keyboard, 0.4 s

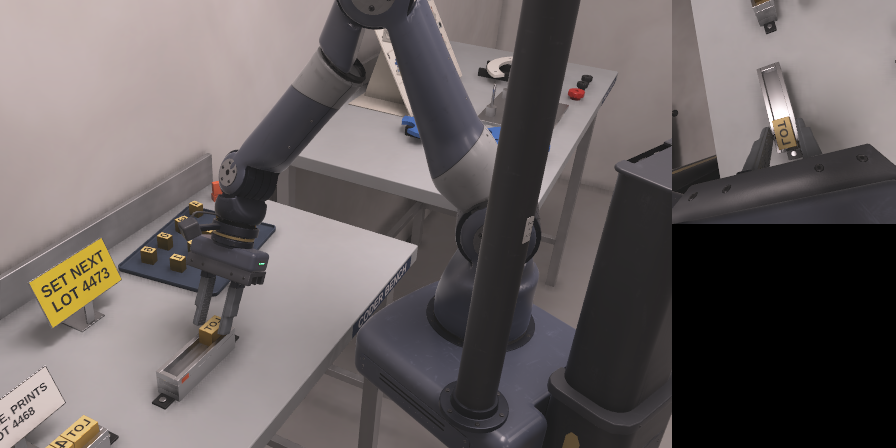R -154 679 851, -21 88 -42, -88 1 47, 34. Base. Camera 740, 2 51 86, 100 -4 0

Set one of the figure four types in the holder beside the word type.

> a5 r27 w28 i1 e1 j1
